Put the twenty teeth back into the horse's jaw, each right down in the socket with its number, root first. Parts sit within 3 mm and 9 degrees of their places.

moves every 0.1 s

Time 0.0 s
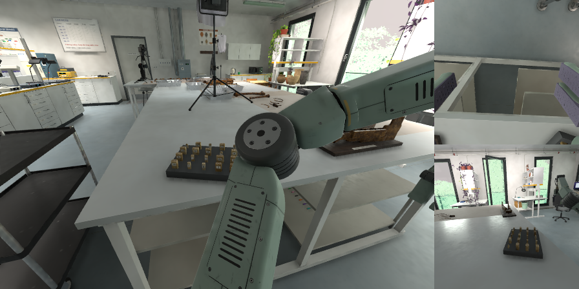C528 R605553303500600500405500469120e526534312 E482527

hold
R500497500
R500491500e500491500
R500482500e500482500
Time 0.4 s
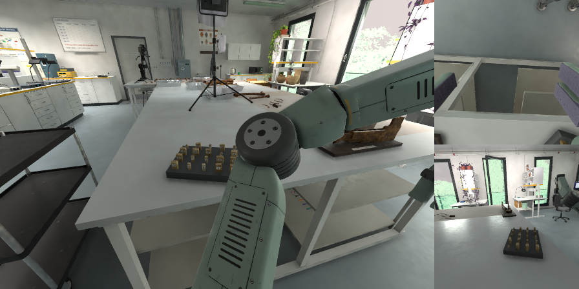C528 R605552303500600500405500469120e526533312 E482527

R500475499e500476500
R500472500e501475498
R500475500e501477499
R500477500e500477500
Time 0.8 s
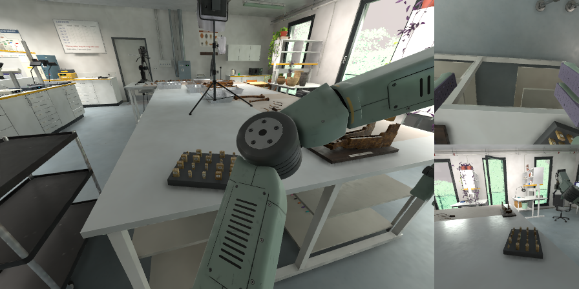C528 R605551303500600500405500469120e526534312 E482527

R500480500e499478501
R500485500e498480503
R500492500
hold
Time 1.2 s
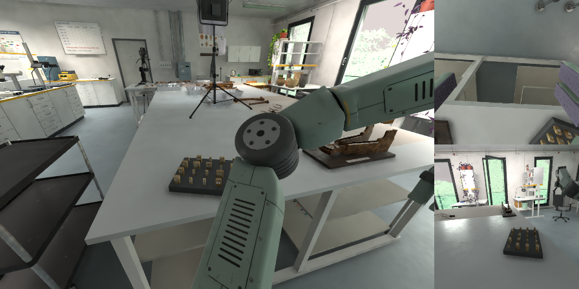C528 R605553302500600500405500469120e526534313 E482527

hold
R500499500
hold
R498500501
R488500507501501499500
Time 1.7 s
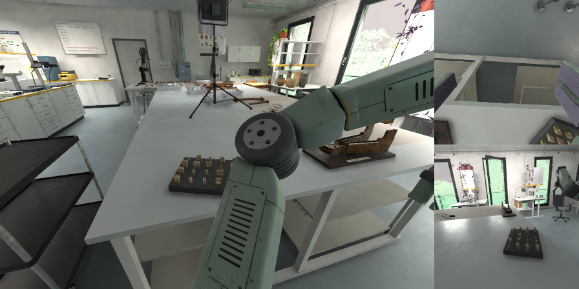C528 R605553303500600500405500469120e526534313 E482527

R476500514501501497500
R464501522503502496500
R456502527505503495500
R452503529506504495500
